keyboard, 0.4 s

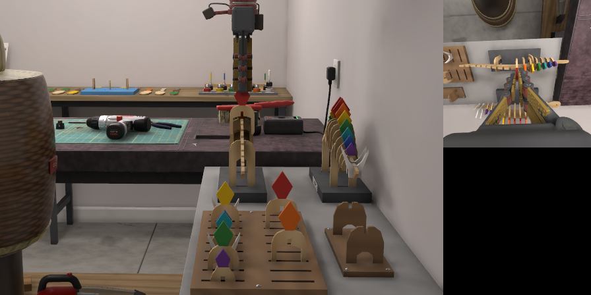R 50 149 1548, 0 100 0, 1 0 100, 5. Camera 382, 0 19 98, 100 0 0

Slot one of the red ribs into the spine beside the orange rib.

> f11 s1 j1 x5
